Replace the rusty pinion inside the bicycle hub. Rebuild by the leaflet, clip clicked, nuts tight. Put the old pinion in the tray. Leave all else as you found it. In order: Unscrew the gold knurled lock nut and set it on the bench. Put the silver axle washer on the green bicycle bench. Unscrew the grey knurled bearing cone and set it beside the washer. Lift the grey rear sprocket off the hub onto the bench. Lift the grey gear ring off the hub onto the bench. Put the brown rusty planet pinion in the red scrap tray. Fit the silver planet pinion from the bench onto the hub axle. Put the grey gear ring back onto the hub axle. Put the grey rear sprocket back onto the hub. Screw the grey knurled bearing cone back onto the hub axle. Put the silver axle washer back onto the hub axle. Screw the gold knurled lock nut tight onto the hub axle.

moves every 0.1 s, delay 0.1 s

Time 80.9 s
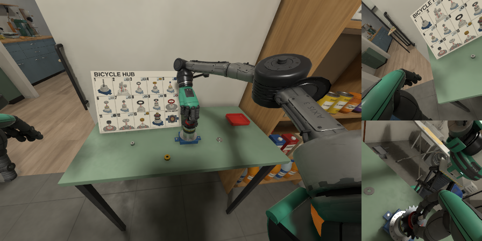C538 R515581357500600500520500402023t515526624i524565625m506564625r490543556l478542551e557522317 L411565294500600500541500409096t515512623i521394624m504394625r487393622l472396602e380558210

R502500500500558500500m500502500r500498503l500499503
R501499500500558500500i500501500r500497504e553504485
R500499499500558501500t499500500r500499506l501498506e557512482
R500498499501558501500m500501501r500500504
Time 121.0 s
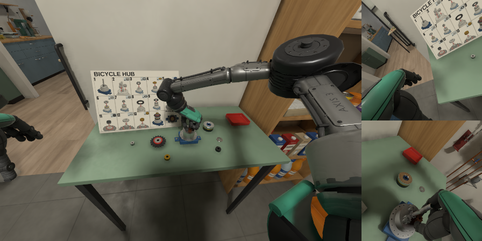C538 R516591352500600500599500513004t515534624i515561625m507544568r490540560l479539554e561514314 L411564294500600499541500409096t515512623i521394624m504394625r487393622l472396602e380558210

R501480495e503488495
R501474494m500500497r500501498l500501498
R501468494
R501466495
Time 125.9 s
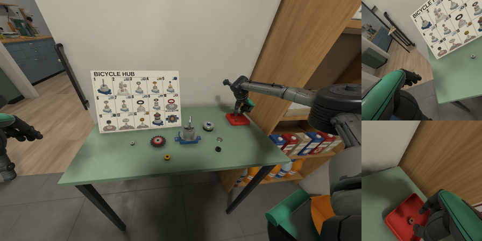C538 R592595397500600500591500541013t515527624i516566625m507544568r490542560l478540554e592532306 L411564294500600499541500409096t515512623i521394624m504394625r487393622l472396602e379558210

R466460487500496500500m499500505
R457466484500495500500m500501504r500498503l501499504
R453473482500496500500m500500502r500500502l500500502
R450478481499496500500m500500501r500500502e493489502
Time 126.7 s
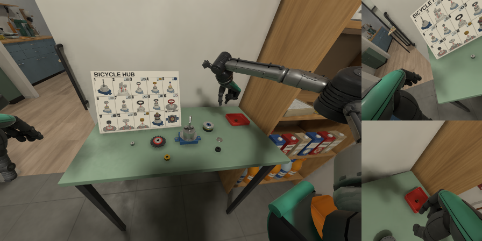C538 R557573385500600500586499551013t515527624i516567625m506543574r490540566l479539560e591523306 L411565294500600499541500409096t515512623i521394624m504394625r487393622l472396602e379559210

R447493480499496500500e479492510
R446494479499495501500e476489510
R446495480500495501500
R446497480500496500500
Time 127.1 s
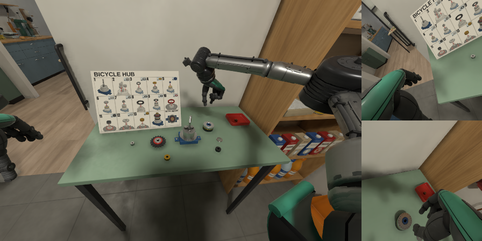C538 R535570377500600500582500557013t515527624i516567625m506543574r490540566l479539560e583520309 L411564294500600499541500409096t515512623i521394624m504394625r487393622l472396602e380558210

R446499480500496500500
R446502479499496500500e466493509
R447503480499496500500
R447504480500496500500
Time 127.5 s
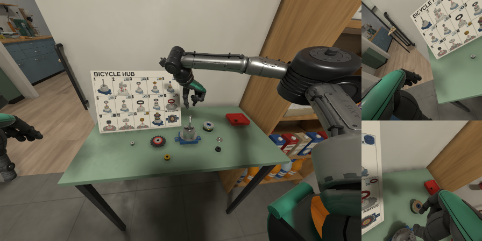C538 R513570369501600500579500561013t515527624i516567625m506543574r490540566l479539560e570517314 L411564294500600499541500409096t515512623i521394624m504394625r487393622l472396602e379559210

R447506480500495501500
R447507480500495501500e460501504
R447510480500496501500e457496500
R448512480500496500500e453495497
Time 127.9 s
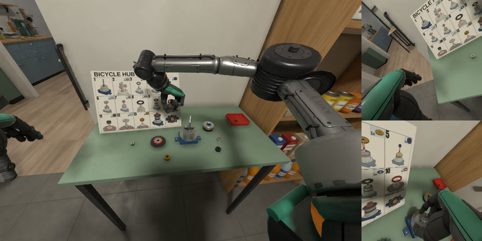C538 R491573361500600500575500566013t515527624i516567625m506543574r490540566l479539560e554517316 L411564294500600499541500409096t515512623i521394624m504394625r487393622l472396602e379558210

R449514480500496500500e454499496
R450518481500496500500e457507494
R451521481500495501500e458511493
R453526482500495501500
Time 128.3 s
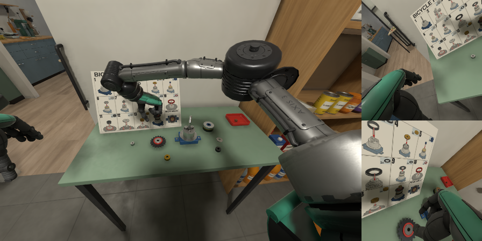C538 R467581352501600500571500570013t515527624i516567625m506543574r490540566l479539560e531519314 L411565294500600499541500409096t515512623i521394624m504394625r487393622l472396602e380559210

R456531483500496501500
R462537486500496500500
R470541489500496501500
R481538493500496501500
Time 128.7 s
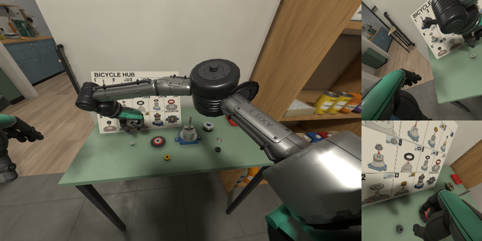C537 R453593347501600499567500574013t515527624i516567625m506543574r490540566l479539560e518526311 L411565294500600499541500409096t515512623i521394624m504394625r487393622l472396602e380559210

R492529497501496501500
R498516499
hold
hold
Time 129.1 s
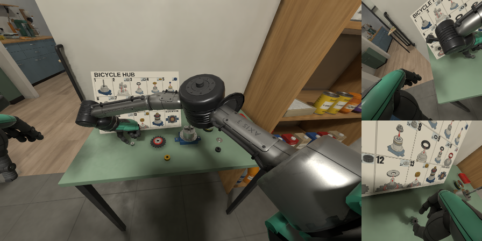C537 R449603345500600500564500577013t515527624i516567625m506543574r490540566l479539560e513533309 L411565294500600499541500409096t515512623i521394624m504394625r487393622l472396602e379559210

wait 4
R501499500
hold
hold
hold
R501507499500492500500
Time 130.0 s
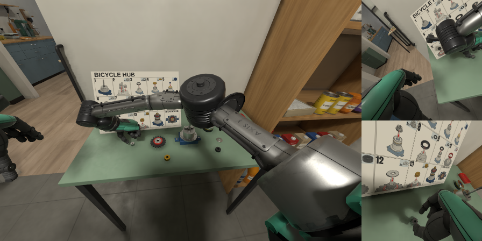C537 R449603346500600500564500577013t515527624i516567625m506543574r490540566l479539560e514533309 L411565294500600500541500409096t515512623i521394624m504394625r487393622l472396602e380559210

R502515498500485500500
R502517498500481500500
R501514499500482500500
R500508499500488500500
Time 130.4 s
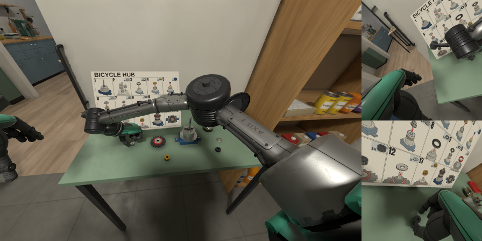C537 R450608345500600500547500588013t515527624i516567625m506543574r490540566l479539560e517534311 L411565294500600500541500409096t515512623i521394624m504394625r487393622l472396602e379559210

hold
hold
Ri499500500
Rt500502500i500497500
Rt499504500i500495500
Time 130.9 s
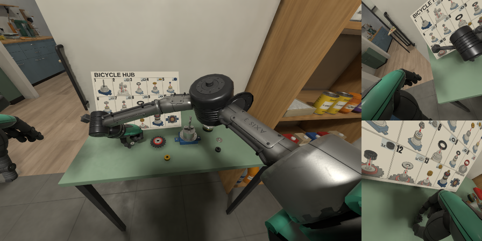C537 R450610345500600501541499591013t515527624i515567625m506543574r490540566l479539560e520534313 L411565294500600500541500409096t515512623i521394624m504394625r487393622l472396602e380559210

hold
Rt500503501i501494500
Rt500503501i501493500
Rt500504500i501493499
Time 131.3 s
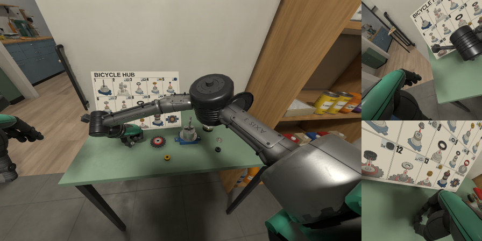C537 R450609345500600501541499591007t515531625i515564626m506543574r490540566l479539560e519534313 L411565294500600500541500409096t515512623i521394624m504394625r487393622l472396602e379559210

R500502499t500506499i501492499
Rt501505498i501494498
Rt501510497i501489497m500500498r500500498l500500498
Rt502514495i503484494m500500497r500500497
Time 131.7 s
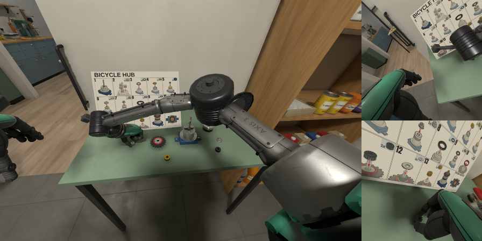C537 R450609345500600501541499591004t515533624i516561626m506543574r490540566l479539560e520534313 L411565294500600500541500409096t515512623i521394624m504394625r487393622l472396602e379559210

Rt502515495i503483494m500500497r500500497l501500497
R500500499m500500497r500500497
R500496500499501500500m500500497r500500497l501501497
R502486500499507500500m500500497r500500497
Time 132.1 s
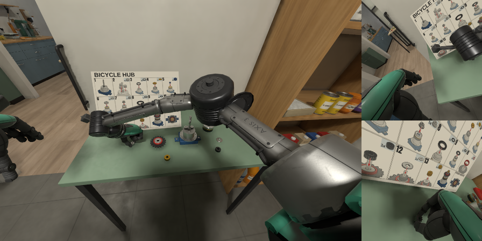C537 R450609345500600500541500591003t515534624i516560626m506544570r490540562l479539556e520534313 L411565294500600500541500409096t515512623i521394624m504394625r487393622l472396602e379559210

R506475501500514500500
R516464501500518500500m500500497r500501497l500500498e506483501
R527458502500518500500e515476504
R538458504500518500500m500500497r500501497l500500498
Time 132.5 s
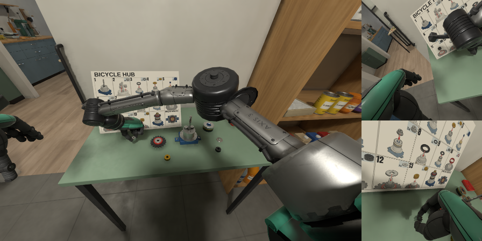C538 R454598345500600500557500582003t515534624i516560626m507544567r490541559l479540554e520530312 L411565294500600500541500409096t515512623i521394624m504394625r487393622l472396602e380558210

R544461505500518499500
R549466505499518499500m500501497r499501499l500501499e533473504
R551469505499518499500e533467499
R553472505500518499500e534468497
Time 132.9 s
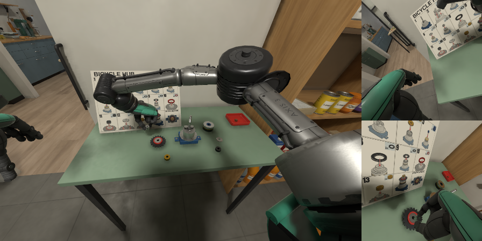C538 R472583347499600500576500565003t515534624i516560626m507544564r490542557l478541552e532520315 L411564294500600499541499409096t515512623i521394624m504394625r487393622l472396602e379558210

R554474504500518499500r500501499l500501499e536470494
R556479505499519499500e537477494
R556480506499519500500
R556484506499518500500
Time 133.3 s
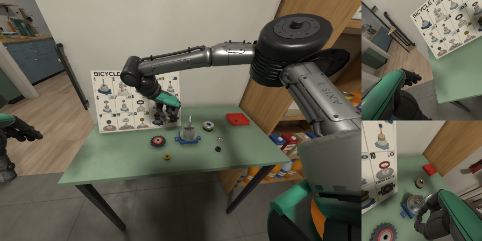C538 R494573349500600500590500544003t515534624i516560626m507545563r490543556l478542551e548508313 L411564294500600500540500409096t515512623i521394624m504394625r487393622l472396602e380559210

R555489505499518499500
R545496504499518499500
R531502502500517499500e516502498
R516504501500511499500
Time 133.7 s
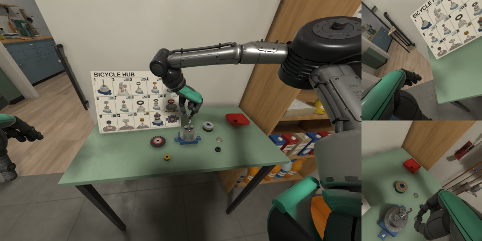C538 R513570351499600500598501521003t515534624i516560626m507545563r490543556l478542551e563507312 L411565294500600500541500409096t515512623i521394624m504394625r487393622l472396602e379559210

R506502500500505499500
hold
R500500500
R500501500
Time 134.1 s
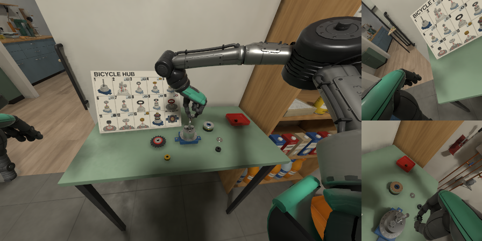C538 R516571351500600500599500513003t515534624i516560626m507545563r490543556l478542551e565507311 L411564294500600500541500409096t515512623i521394624m504394625r487393622l472396602e380558210

R500509501
R499519501
R499529501
R499533501
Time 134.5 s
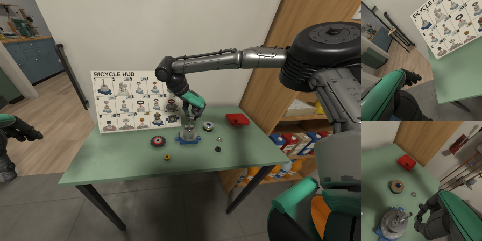C538 R516576351500600500599500513003t515534624i516560626m507545563r490543556l478542551e564509312 L411564294500600500541500409096t515512623i521394624m504394625r487393622l472396602e380558210

R500530502
R499523503e493507504
R499513502
hold
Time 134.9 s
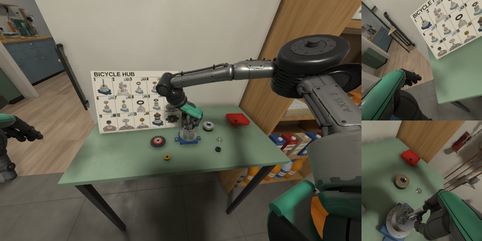C538 R515587352500600500599500513003t515534624i516560626m507545563r490543556l478542551e562514314 L411565294500600500541500409096t515512623i521394624m504394625r487393622l472396602e379559210

hold
hold
R501502501
R501504502
R501505502
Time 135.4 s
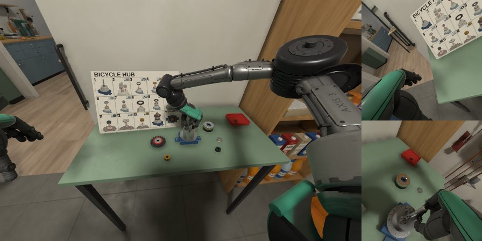C538 R515588352500600500599500514003t515534624i516560626m507545563r490543556l478542551e562514315 L411565294500600500541500409096t515512623i521394624m504394625r487393622l472396602e380559210

R500504501
R500505500
R500505499
Rt503515496
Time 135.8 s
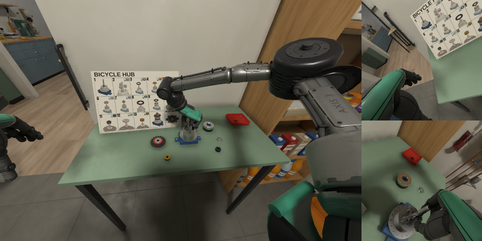C538 R516590353500600500599500513003t515534624i516560626m507545563r490543556l478542551e562515315 L411565294500600500541500409096t515512623i521394624m504394625r487393622l472396602e380559210

hold
hold
hold
R500503500
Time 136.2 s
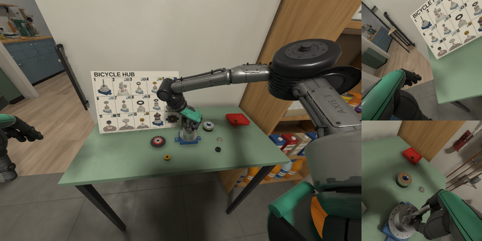C538 R516591352500600500599500514004t515534625i516560626m507545563r490543556l478542551e562515315 L411565294500600499541500409096t515512623i521394624m504394625r487393622l472396602e380559210

R500506501
hold
hold
hold
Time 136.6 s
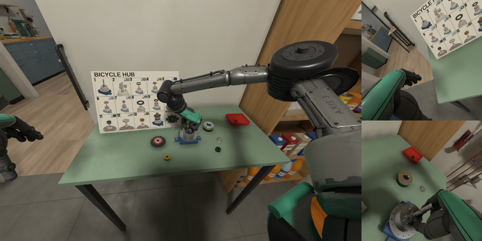C538 R516593353500600500599500514004t515534625i516560626m507545563r490543556l478542551e561516315 L411565294500600500541500409096t515512623i521394624m504394625r487393622l472396602e379559210

Rt502508498i501492498
R500500500500499500500t500499500i500499500
Ri500501500
R500499500t500499500i500501500
R500497500t500499500i500502500
R500493500t501498500i500503500
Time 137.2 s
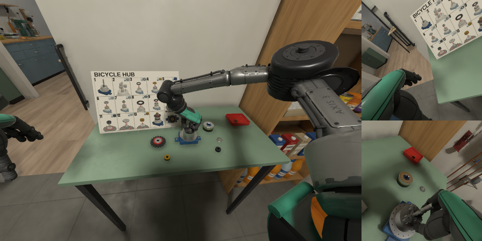C538 R516593353500600500599500514007t515532625i516562626m507545563r490543556l478542551e562516315 L411565294500600500541500409096t515512623i521394624m504394625r487393622l472396602e380559210

R500489499t500494499i499506499m500499504r500500503l501498502
R501485498t500495499i499504499r500499504l500499503
R501476496t500497500m500498505r500498507l501498506
R502467495m500500506l500499504
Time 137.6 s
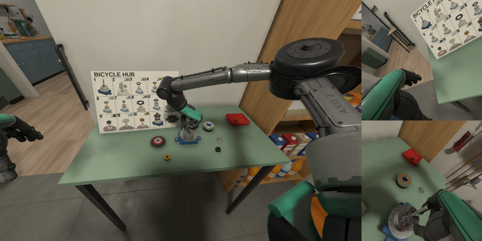C538 R516589352500600500599500514013t515527624i515567625m507544566r490542558l478541553e562515315 L411565294500600499541500409096t515512623i521394624m504394625r487393622l472396602e380559210

R502460494r500500503e507481491
R502460494500497500500m500501504r500500502l500500502
R501473496500483500500i500499500r500500502l501499502
R500489498500468500500m499500502r500500502l501500502
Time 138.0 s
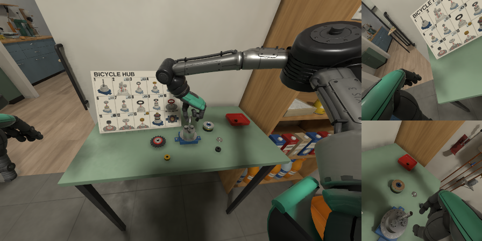C538 R516574350500600500599500516014t515526625i515568625m507543572r490541564l478539557e565508311 L411565294500600499541499409096t515512623i521394624m504394625r487393622l472396602e380559210

R501499500500460499500r500500502
R501500500500458499500m500500501l500500501e529499489
R501500500500458500500
R501498500500460500500
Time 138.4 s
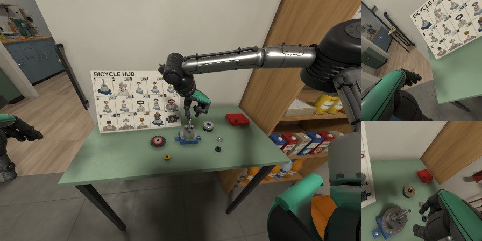C538 R516571350500600500579500562014t515526625i515567625m506543574r490541566l479539559e575507308 L411564294500600499540499409096t515512623i521394624m504394625r487393622l472396602e379558210

R507495506500467500500
R515493515500474500500
R526498526500479501500
R534507534500480501500
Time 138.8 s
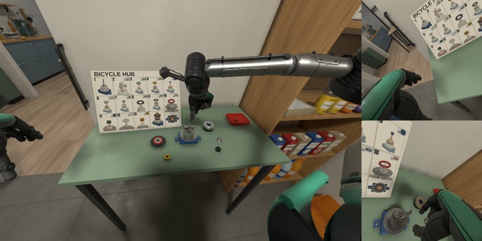C538 R519569353501600500541500591014t515526625i515567625m507543574r490541566l479539560e589511302 L411564294500600500541500409096t515512623i521394624m504394625r487393622l472396602e380559210

R537516538500480500500e534536484
R537523537500480500500e528537485
R535530535500480500500e521529486
R531536532501480501500e516521487
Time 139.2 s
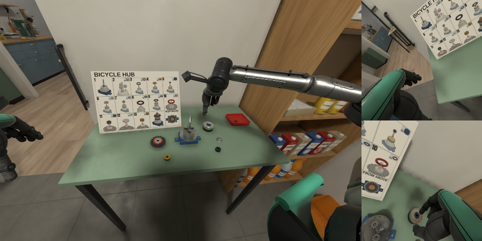C538 R533575367500600499513501599014t515526625i515567625m507543574r490541566l479539560e602525296 L411565294500600500541500409096t515512623i521394624m504394625r487393622l472396602e379559210

R525541526501480501500e511517492
R520545519501480500500e506516494
R513540512500480500500e503513496
R506531506500481501500
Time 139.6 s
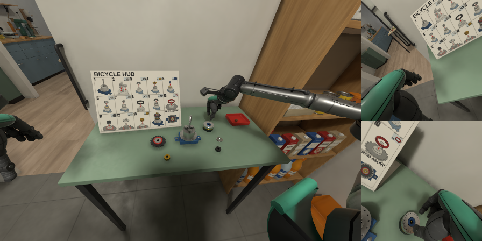C538 R545593378501600500481500598014t515526625i515567625m507543574r490541566l479539560e607533292 L411564294500600500541500409096t515512623i521394624m504394625r487393622l472396602e379558210

R502516502501488501500
R501506500
hold
R499500500500500500500
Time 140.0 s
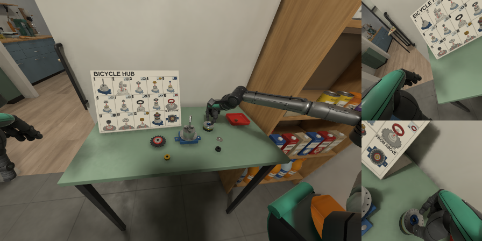C538 R546599379500600500467500594014t515526625i515567625m507543574r490541566l479539560e607534292 L411564294500600500541500409096t515512623i521394624m504394625r487393622l472396602e379558210

hold
R500500500
Rt500496501i500506502m499500505
Rt500485502i500518502m499503521
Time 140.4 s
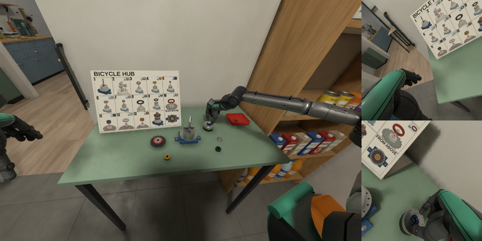C538 R546599379500600500467500594014t515526625i515567625m507543574r490541566l479539560e607534292 L411564294500600499541500409096t515512623i521394624m504394625r487393622l472396602e380558210

Rt500472501i503528501m498524542
Rt500468497i506529497m500556543
Rt500477496i506520496m501556526
Ri506509497m502536506
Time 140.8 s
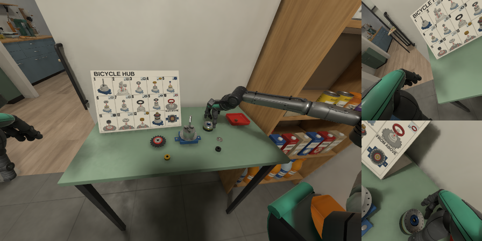C538 R546599379500600500467500594069t515499626i518597627m504569619r490541566l479539560e607534292 L411564294500600500541500409096t515512623i521394624m504394625r487393622l472396602e380558210

Rm501514500
hold
R500502500t500503501i501500500m500497500
R499512500t500508502i500494500m500489500
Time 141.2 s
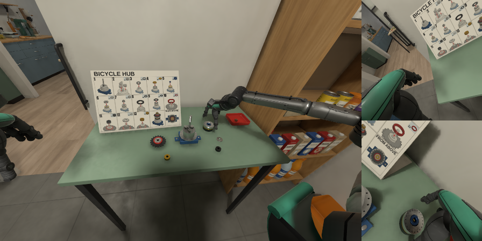C538 R546599379500600500467500594096t515488623i524601626m506606626r490541566l479539560e607534292 L411564294500600500541500409096t515512623i521394624m504394625r487393622l472396602e380558210

R499523499t500511501i500491499m500489499
R499527499t500512500i500492499m500489500
R500522500t500510499i500498499m500495500
R500512500500500501500t500504500i500497500m500495500
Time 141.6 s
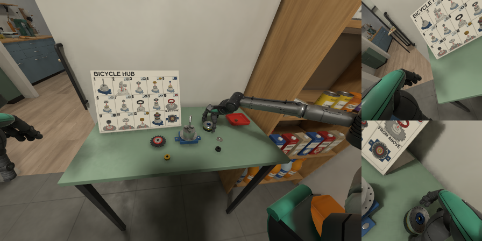C538 R545607379501600500467500594075t515501624i524591625m506592625r490541566l479539560e606535294 L411564294500600499541500409096t515512623i521394624m504394625r487393622l472396602e380558210

Rt500503500i500497500m500498500
R500501499t500507500i500494500m500495500r500500498l500500499
Rt500513500i500493500m500493500r500500497l501500497
Rt500501500i500498500m500498500r500499500l501500500
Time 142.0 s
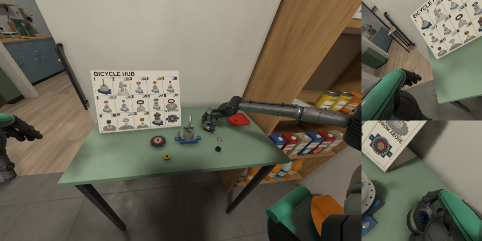C538 R545609379500600500467500594067t515507624i524588625m506589625r490541566l479539559e606535294 L411564294500600500541500409096t515512623i521394624m504394625r487393622l472396602e380558210

Rt500504500i500495500m500495500l500500501
Rt500504500i500495500m500495500r500500502
Ri500495500
Rt500499500i500501500m500495500
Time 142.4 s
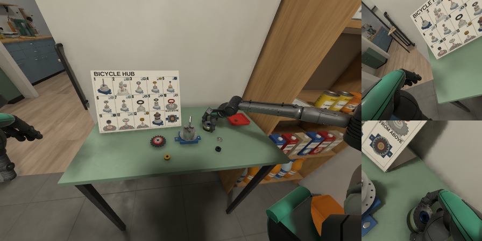C538 R545609379500600500467500594056t515511624i524582625m506583625r490540566l478539559e606535294 L411564294500600500541500409096t515512623i521394624m504394625r487393622l472396602e380558210

Rt500507500i500497500m500497500r500500499
Rt501516498i499492499m500494499r500500497l501500498
Rt502524496i499489499m500491498
Rt502522497m500490498r500500497l501501497
R500499500t501523496i499488499m500488498r500500497
R500495500r500500497l500500498
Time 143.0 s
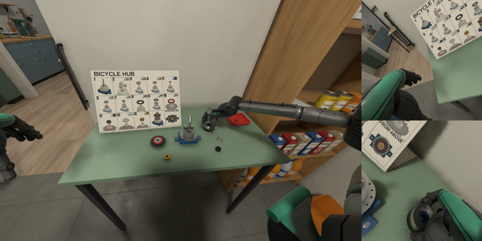C538 R545609379500600500467500594053t515513624i524581625m506582625r490540563l479539557e606535294 L411564294500600500541500409096t515512623i521394624m504394625r487393622l472396602e380558210

R500486500r500500497l500500498
R499475500
R497460498r500501497l500501498
R494449495
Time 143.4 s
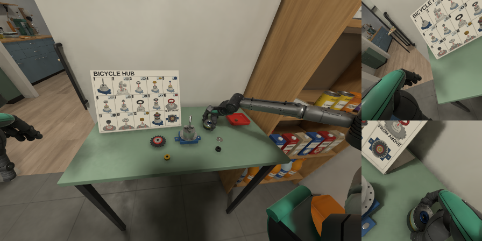C538 R545603378500600500467500594053t515513624i524580626m506581625r490540559l479540554e607534292 L411564294500600499541499409096t515512623i521394624m504394625r487393622l472396602e379558210

R489445491t502523496l500501498
R485447488r499501498l500501498
R479450484
R473454480
